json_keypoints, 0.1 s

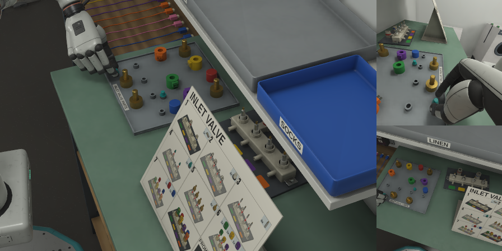R 475 350 35, 42 -8 -91, -12 -99 3, 6, tips 21 47 177, 22 87 178, 9 61 105, -14 57 94, -30 55 85. Base. Camera 407 -1131 1130, 14 72 -68, 98 -22 -3
{"arm": {"points": [424.7, 359.0, 143.4, 476.2, 362.5, 34.3, 473.0, 336.5, 35.1], "thumb": [21.3, 46.6, 176.6], "index": [22.1, 86.9, 177.7], "middle": [8.9, 61.4, 105.3], "ring": [-14.1, 56.9, 94.1], "little": [-30.1, 55.4, 84.6]}, "base": [0.0, 0.0, 0.000]}

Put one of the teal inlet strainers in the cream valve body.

{"arm": {"points": [426.0, 359.2, 141.9, 477.1, 359.8, 32.9, 474.7, 339.9, 33.5], "thumb": [21.8, 50.9, 175.1], "index": [22.6, 83.8, 176.6], "middle": [8.9, 61.5, 103.4], "ring": [-14.1, 57.4, 91.6], "little": [-30.0, 55.9, 83.2]}, "base": [-0.1, 0.2, 0.000]}
